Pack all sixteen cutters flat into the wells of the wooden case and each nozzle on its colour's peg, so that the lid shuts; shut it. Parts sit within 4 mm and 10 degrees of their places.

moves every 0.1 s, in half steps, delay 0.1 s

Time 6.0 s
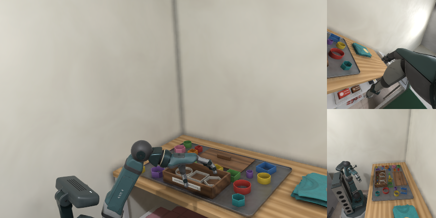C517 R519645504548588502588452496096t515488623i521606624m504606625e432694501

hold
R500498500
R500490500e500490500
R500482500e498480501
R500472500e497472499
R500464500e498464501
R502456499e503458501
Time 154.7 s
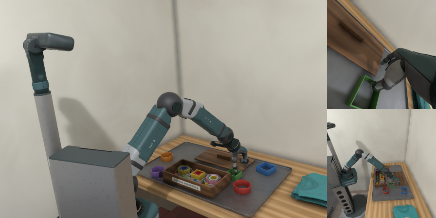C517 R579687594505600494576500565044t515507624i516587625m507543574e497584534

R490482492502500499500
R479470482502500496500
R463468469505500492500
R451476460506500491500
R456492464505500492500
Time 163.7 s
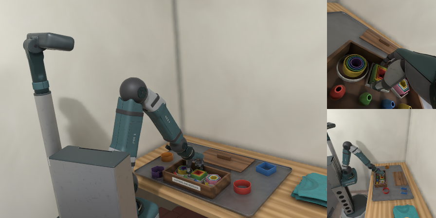C517 R522682586497599515580494560043t515507624i515586625m507545566e465564518

R467460559491472494500
R462472567490468492500m500499505
R459480569490466492500
R457486570490466492500t501501500m500500503
R455490571492468491500
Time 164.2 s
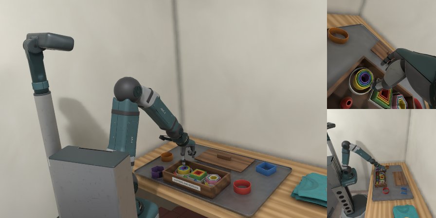C517 R514673600500600507563495578043t515507624i515586625m507543573e461563518

R454494572494468490500
R454498572494468490500
R454500572494468490500
R452502573494468490500
R452506573495468489500
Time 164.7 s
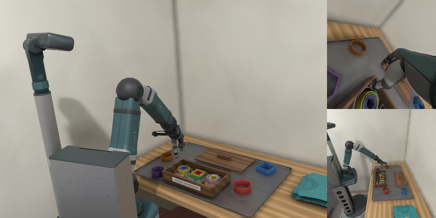C517 R504671618508600500536497593042t515508624i515586625m507543574e462566528

R450510575497468488500
R450516575497468488500
R451524572497468488500
R454532570497470488500
R462534555499478491500
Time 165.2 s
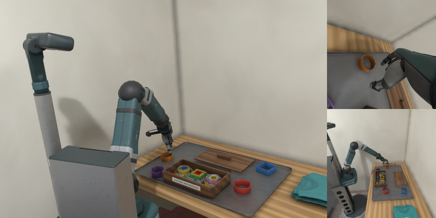C517 R492675638519598499507500600042t515508624i515586625m507543574e462571541

R477534534501486494500
R488526515
R494514506502498499500
R497506502
hold
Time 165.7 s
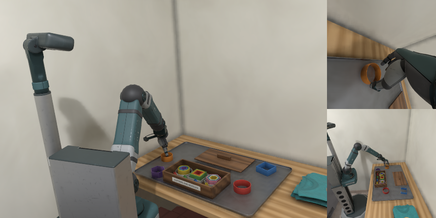C517 R487682646524597501495500600042t515508624i515586625m507543574e462577549

hold
R498500501
hold
R500500500
hold
Rt500494500i500506500
R500504500
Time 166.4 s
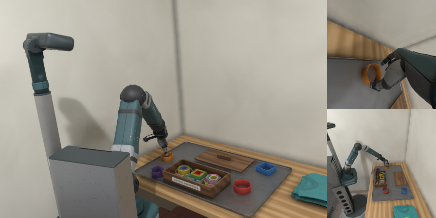C517 R487683647524597501495500600042t515508624i515586625m507543574e462577550

R500510500
R500518500i500502500
R500522500
R500520500
R500514500
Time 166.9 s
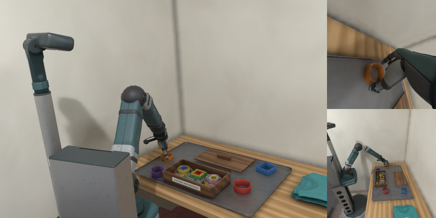C517 R487686647524597501495500600051t515502624i515592625m507543574e462578551

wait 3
Rt500505500i500495500
hold
hold
Rt500504500i500495500
Rt500504500
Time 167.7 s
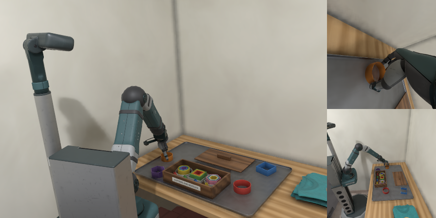C517 R487688647524597501495500600044t515506624i515587625m507543574e462579552

Rt500501500i500499500
Rt500505500i500496500m500500498
Rm500500497
R501490494t500506500i500495500
R504468488i500494500m500500497
R512450471500502500500m500500497
R524442449500506500500m500500497
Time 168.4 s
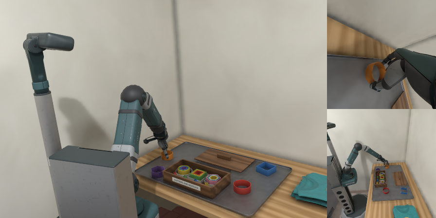C517 R488683645524597501495500600043t515507624i515586625m507543571e462577550

R533442429500510500500
R537446417500512500500m500500497
R543456411498514501500
R545466407498516501500
R547474403498516501500
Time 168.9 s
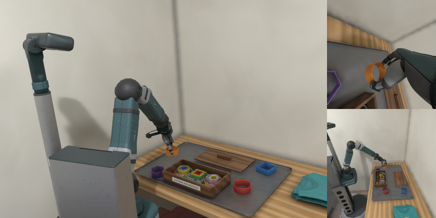C517 R496670625524597499506499600043t515507624i515586625m507544567e460567532

R548482400497518499500
R547500406497518499500
R543520415500518500500
R534534438500514500500
R519538466
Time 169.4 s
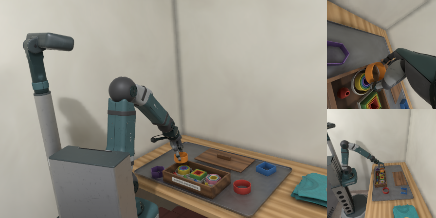C517 R506670601524597496521499598043t515507624i515586625m507543566e457562516

R510530489
R505520497
hold
R502502499500500500500
hold
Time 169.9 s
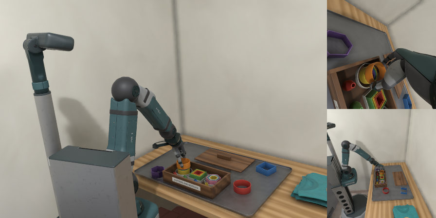C517 R508675599524597494523500597043t515507624i515586625m507543566e459563518

R500500500
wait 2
R500504500
R499508498
R499514498
R499520498
R500526500
